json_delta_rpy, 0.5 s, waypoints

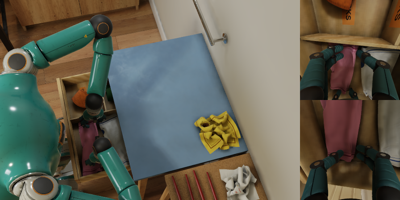R 268 -82 686, -15 0 -99, 99 1 -15, 32, tips 0 -25 145, 12 24 146, -12 24 146. L 278 110 685, -14 0 -99, 99 0 -14, 32, tips 0 25 145, 12 -24 146, -12 -24 147. Base. Camera 324 -467 2180, 15 38 -91, 96 -26 5

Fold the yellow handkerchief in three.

{"right": {"position": {"x": 41.6, "y": -5.2, "z": 107.5}, "rotation": {"roll": -0.4, "pitch": -8.9, "yaw": 0.0}, "thumb": {"thumb_x": 0.0, "thumb_y": -0.2, "thumb_z": -0.1}, "middle": {"middle_x": 0.0, "middle_y": -0.3, "middle_z": 0.0}}, "left": {"position": {"x": 39.6, "y": -3.7, "z": 107.3}, "rotation": {"roll": -0.1, "pitch": -8.8, "yaw": 0.0}, "thumb": {"thumb_x": 0.0, "thumb_y": -0.2, "thumb_z": 0.1}, "index": {"index_x": 0.0, "index_y": 0.5, "index_z": -0.1}, "middle": {"middle_x": 0.0, "middle_y": -0.1, "middle_z": -0.1}}}
